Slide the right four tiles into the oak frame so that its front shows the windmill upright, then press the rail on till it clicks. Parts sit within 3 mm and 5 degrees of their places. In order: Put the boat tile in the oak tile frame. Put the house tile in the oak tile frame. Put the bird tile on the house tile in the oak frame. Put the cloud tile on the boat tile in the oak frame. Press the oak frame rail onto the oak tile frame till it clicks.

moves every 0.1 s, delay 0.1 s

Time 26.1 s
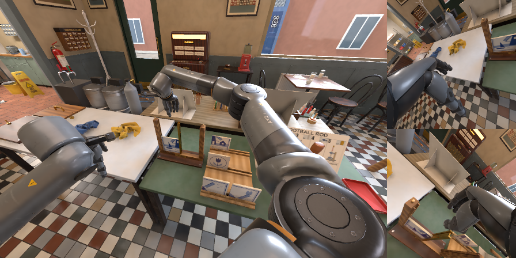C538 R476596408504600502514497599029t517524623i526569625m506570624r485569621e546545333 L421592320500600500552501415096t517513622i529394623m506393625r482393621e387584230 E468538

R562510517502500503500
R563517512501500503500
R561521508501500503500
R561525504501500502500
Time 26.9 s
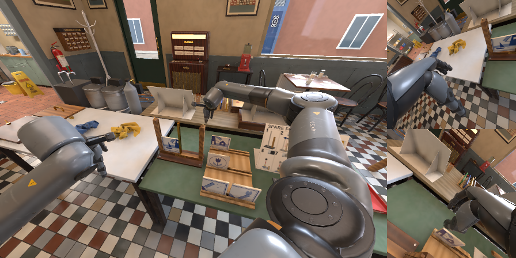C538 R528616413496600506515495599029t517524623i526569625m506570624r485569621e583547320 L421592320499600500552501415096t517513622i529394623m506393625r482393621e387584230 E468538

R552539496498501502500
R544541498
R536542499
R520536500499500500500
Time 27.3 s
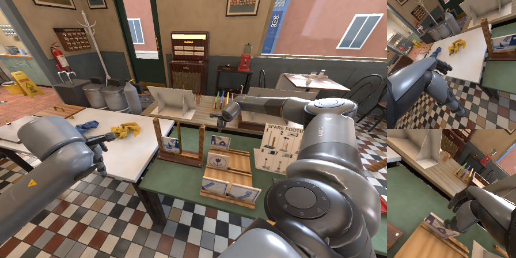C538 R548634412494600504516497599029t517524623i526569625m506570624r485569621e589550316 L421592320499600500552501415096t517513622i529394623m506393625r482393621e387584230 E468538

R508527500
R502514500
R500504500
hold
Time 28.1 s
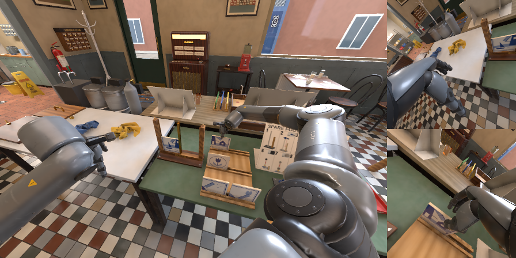C538 R550645412493600503515498599025t517526623i525568625m506567625r486567621e588555318 L421592320499600500552501415096t517513622i529394623m506393625r482393621e387584230 E468538

R499520501500500500500t500504500i500495500m500495500r501494500
R499516500t500503500i500495500m500495500r501494500
R499511500t500503500i500495500m500495500r501494500
R500507500t500504500i500495500m500495500r501494500
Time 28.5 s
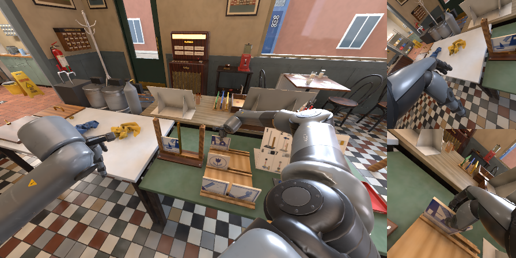C538 R550652412493600503515498599014t517530623i525561625m506561625r486559621e586559319 L421592320499600500552501415096t517513622i529394623m506393625r482393621e387584230 E468538

R500504499t500504500i500495500m500495500r501494500
Rt500504500i500495500m500495500r501494500
R500500500t500504500i500495500m500495500
Rt500499500i500499500m500495500
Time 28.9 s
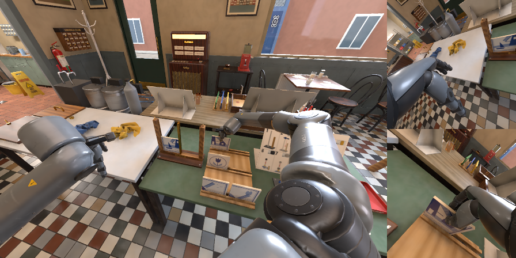C538 R550653412493600503515498599006t517534624i524556625m506555625r487553622e585559319 L421592320499600500552501415096t517513622i529394623m506393625r482393621e387584230 E468538

Rt501514496i499493497m500497498r500498499
Rt504528488i499485493m500494496
Rt505538481i498480490m500492494
Rt505535482m500491495r501493497
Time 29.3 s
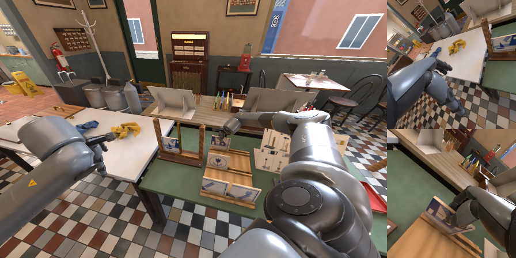C538 R550653412493600503515498599002t517536623i524555624m506554624r487553621e585560319 L421592320499600500552501415096t517513622i529394623m506393625r482393621e387584230 E468538

Rt505535482i498479490m500489495
R500497500
R500495500
R500489500
R499483499
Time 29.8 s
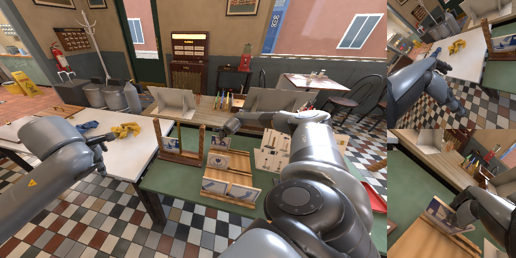C538 R550652412494600503515498599002t516536623i524555624m506554624r487552621e586558319 L421592319499600500552501415096t517513622i529394623m506393625r482393621e387584230 E468538

R499478499
R500475499
R500479500
R500485500
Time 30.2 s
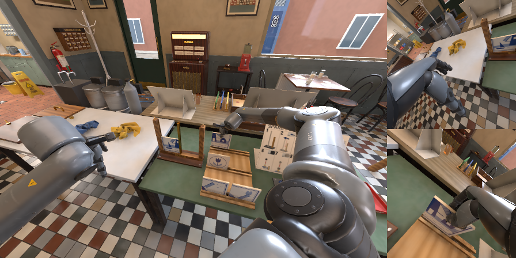C538 R550643412493600503515498599002t516536623i524555625m506554624r487551621e588554317 L421592320499600500552501415096t517513622i529394623m506393625r482393621e387584230 E468538

hold
R500497500
hold
hold
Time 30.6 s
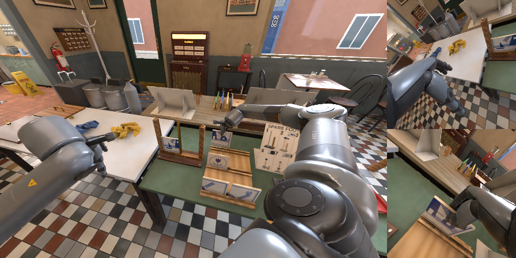C538 R550641412493600503515498599002t516536623i524555625m506554624r487551621e588553317 L421592320499600500552501415096t517513622i529394623m506393625r482393621e387584230 E468538

R496485499
R491471497
R480459495
R470453493499499500500
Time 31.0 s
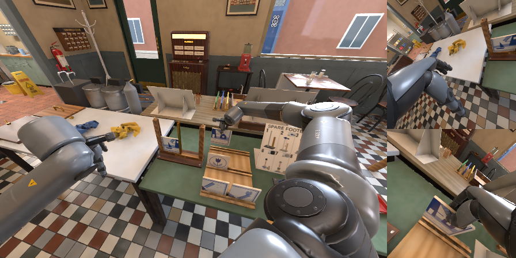C538 R547633411493600503515498599002t516536623i524555625m506554624r487551621e589549315 L421592319499600500552501415096t517513622i529394623m506393625r482393621e387584230 E468538

R462450494
R460451494499499500500
R458451495
R459451495
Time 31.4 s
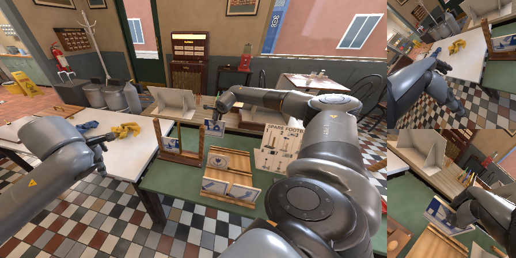C538 R531611409493600502514499599002t516536623i524555625m506554624r487551621e587545317 L421592320499600500552501415096t517513622i529394623m506393625r482393621e387584230 E468538

R459451493
R460451491501500500500
R460451487
R461454483501500500500e482487508
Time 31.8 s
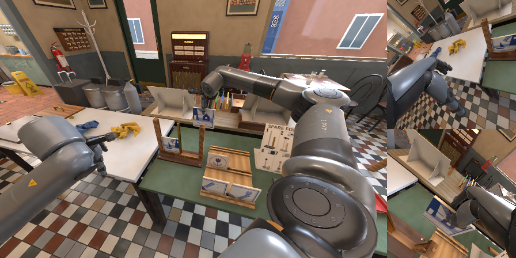C538 R512590406493600503514498599002t516536623i524555625m506554624r487551621e579542322 L421592320499600500552501415096t517513622i529394623m506393625r482393621e387584230 E468538

R465461478501500500500
R471472475
R480489479
R488501486501499500500
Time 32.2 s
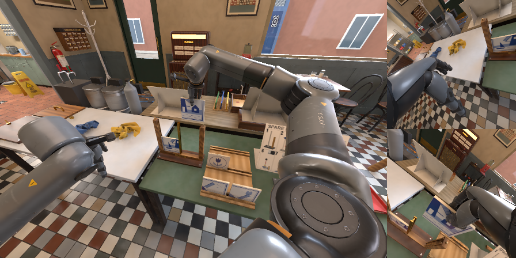C538 R498575397493600504514497599002t516536623i524555625m506554624r487551621e574538324 L421592320499600500552501415096t517513622i529394623m506393625r482393621e387584230 E468538

R495504493
hold
R500499499
hold
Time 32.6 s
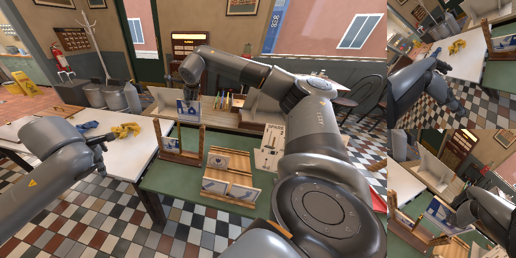C538 R496577394493600505514496599002t516536623i524555625m506554624r487551621e574538324 L421592319499600500552501415096t517513622i529394623m506393625r482393621e387584230 E468538

hold
hold
R500505500
R500510500
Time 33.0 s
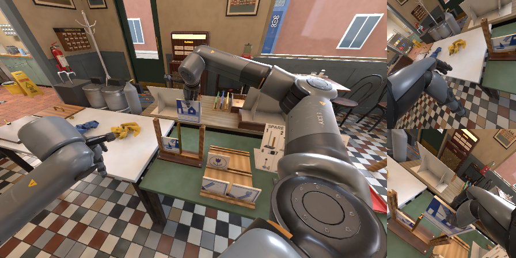C538 R496577394493600505513496599002t516536623i524555625m506554624r487551621e574538324 L421592320499600500552501415096t517513622i529394623m506393625r482393621e387584230 E468538

R500511500
R500508500
R500507499
R500507499
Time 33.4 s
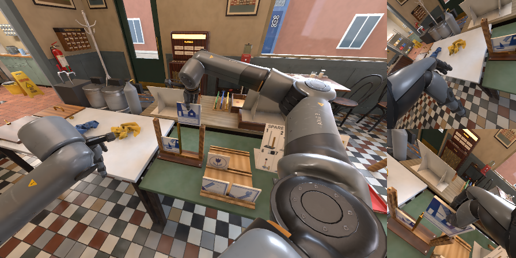C538 R496582394493600505513496599002t516536623i524555625m506554624r487551621e575539324 L421592320499600500552501415096t517513622i529394623m506393625r482393621e387584230 E468538

R500508499
R500509500
R500504500
R500500499
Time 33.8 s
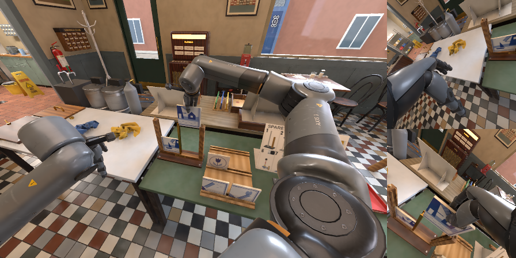C538 R496586394493600505513496599002t516536623i524555625m506554624r487551621e575540324 L421592319499600500552501415096t517513622i529394623m506393625r482393621e387584230 E468538

hold
hold
R500511500
R500526500
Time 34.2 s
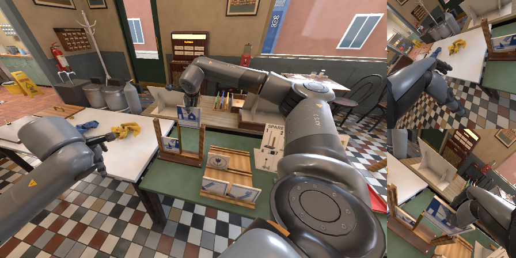C538 R496586394493600505513496599002t516536623i524555625m506554624r487551621e575541324 L421592320499600500552501415096t517513622i529394623m506393625r482393621e387584230 E468538

R500539500
R500546500
R500551499
R500552499
